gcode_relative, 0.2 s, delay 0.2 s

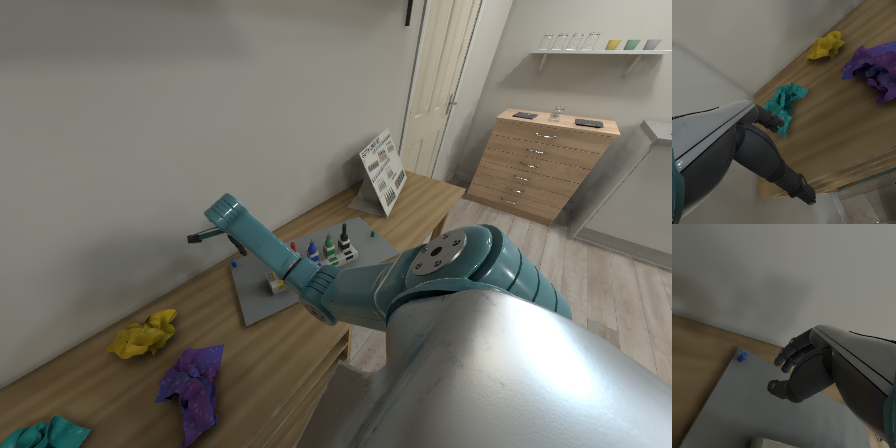R 606 -366 890, -1 -1 -100, 74 -68 0, 23, tips 15 28 124, 24 66 125, 7 65 125. L 374 179 914, -6 0 -100, -100 0 6, 96, tips 15 12 123, 21 -106 124, 4 -106 125. Base. Head -60 38. Camera 114 -75 1369, 39 -68 -61, -87 -50 0

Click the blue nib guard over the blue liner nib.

T1 G91 G1 X15.5 Y6.2 Z-11.1 A0.0 B0.2 C2.1 S23.1
